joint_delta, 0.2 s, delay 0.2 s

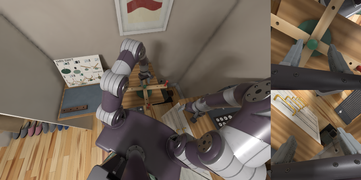R joints 10 1 32 127 3 19 -13, 325 -228 244, -1 1 -100, 0 100 1, 94. L joints -1 35 28 85 18 41 36, 474 137 177, -15 -20 -97, -77 64 -2, 58. Torso joints 819. Base. Camera 36 27 880, 43 20 -88, 42 -91 -1

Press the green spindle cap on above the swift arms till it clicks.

R500501500499500500501500 L504387496586488535512500 B500500500
